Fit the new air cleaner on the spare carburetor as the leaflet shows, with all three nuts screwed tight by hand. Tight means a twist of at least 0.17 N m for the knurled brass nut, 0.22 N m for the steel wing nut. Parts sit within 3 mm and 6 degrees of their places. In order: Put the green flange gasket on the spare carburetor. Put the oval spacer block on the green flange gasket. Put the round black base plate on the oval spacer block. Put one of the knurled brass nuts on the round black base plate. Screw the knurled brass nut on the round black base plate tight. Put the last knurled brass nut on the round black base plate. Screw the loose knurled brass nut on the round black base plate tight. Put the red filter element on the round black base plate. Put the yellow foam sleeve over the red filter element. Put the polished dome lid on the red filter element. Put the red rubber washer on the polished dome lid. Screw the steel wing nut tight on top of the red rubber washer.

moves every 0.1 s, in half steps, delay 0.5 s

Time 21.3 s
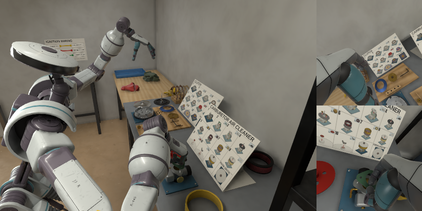C525 R518665433485598509598516493000t524544633i527568635m509555581e477625317 L475574597504600500402504480119t521514652i530370654m506370654e373602618

L525562499496534486500e477538497
L528564500496534486500e484538496
L528566500497532488500
L530568499496532489500
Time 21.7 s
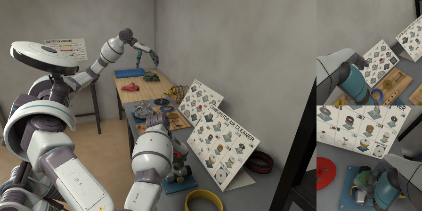C525 R517665433478597506597522494000t524544633i527568635m509555581e478625319 L481588596513599496401513506119t521514652i530370654m506370654e365611618

L529564497496534489500
L528564500497534488500
L527562498497532488500
Rt500503499i501497498m500500499 L525556499498528489500
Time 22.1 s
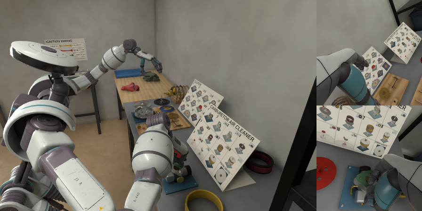C525 R517664433478597506597522493000t524544633i527568635m509555581e479624319 L487602596521597490408523530119t521514652i530370654m506370654e361619617

L516534500499518494500
hold
hold
L497500499
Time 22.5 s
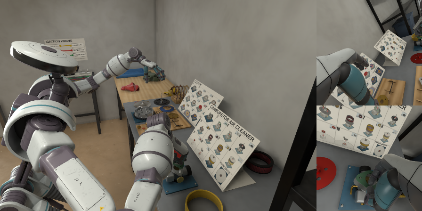C525 R517664433478597506597522493000t524544633i527568635m509555581e479625319 L494616595526595482421532552119t521514652i530370654m506370654e365629615

hold
hold
hold
R502502499 L500502500
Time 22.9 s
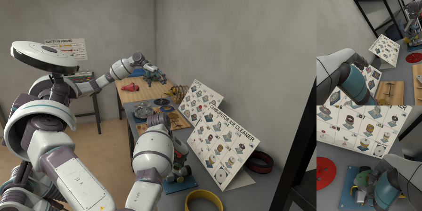C525 R517664433478597506597522493000t524544634i528568634m509555581e479625319 L496620595527594479426535558119t521514652i530370654m506370654e368633614

hold
hold
hold
R498500501505500501500
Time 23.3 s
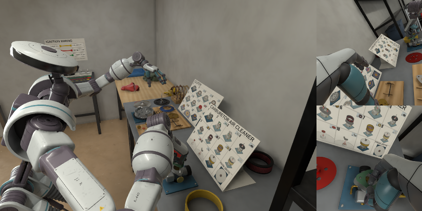C525 R517665433478597506597522493000t524544634i528568634m509555581e479625319 L496620595527594479426534558119t521514652i530370654m506370654e367633614

R497500499512502500500
R498498497514502501500
R498498497513502499500
R499500498509502499500
hold
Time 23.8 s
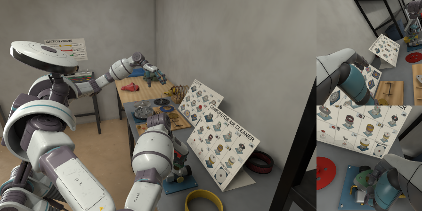C525 R517665433478597506597523493000t524544634i528568634m509555581e478624319 L496620595527594479426534558119t521514652i530370654m506370654e367633614

hold
hold
R500504500
R500510500
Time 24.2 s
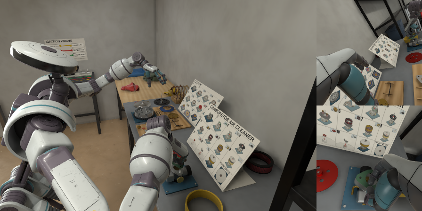C525 R517665433478596515597523494000t524544634i528568634m509555581e474623314 L495620595527594479426535558119t521514652i530370654m506370654e367633614

R500512500
R500510500
R500506500
hold
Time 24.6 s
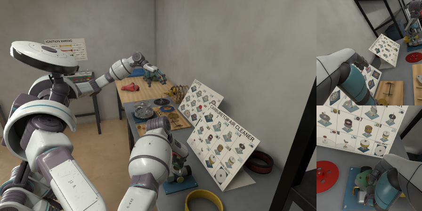C525 R517665433478596516597523494000t524544634i528568634m509555581e474623314 L496620595527594479426534557119t521514652i530370654m506370654e367633614

hold
hold
hold
hold
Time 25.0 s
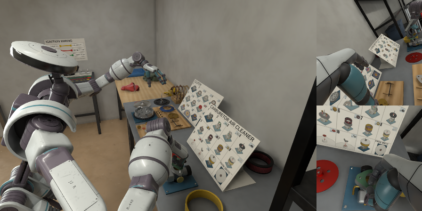C525 R517667433478596516597523494000t524544634i528568634m509555581e473624314 L496620595527594479426534558119t521514652i530370654m506370654e367633614

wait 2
R500508500
R500518500500498500500
R499522498
R499522498
R499524498
R499524498
hold
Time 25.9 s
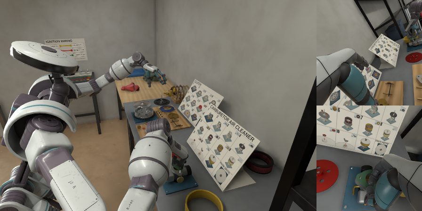C525 R517668433478596516597523494000t524544634i528568634m509555581e473625314 L496620595527594479426534558119t521514652i530370654m506370654e367633614

hold
hold
hold
Rt501503499i500497499
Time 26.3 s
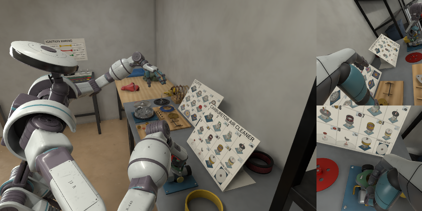C525 R517671433479597515597522495000t523545634i528569635m508554579e473626314 L495620595527594479426535557119t521514652i530370654m506370654e367633614

Rt500501500i500499500
Rt500499500i500501500
hold
Rt500498500i500501500
Rt500498500i500502500
